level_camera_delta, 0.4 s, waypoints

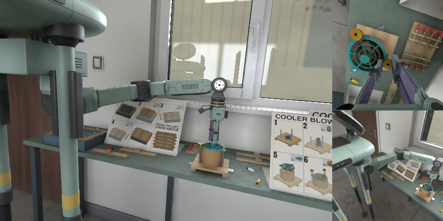R 239 261 884, 0 100 0, 5 0 100, 22. Base. Camera 1114, 1 16 99, 100 -6 0

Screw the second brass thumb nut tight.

R500500501500435500515 B500500500
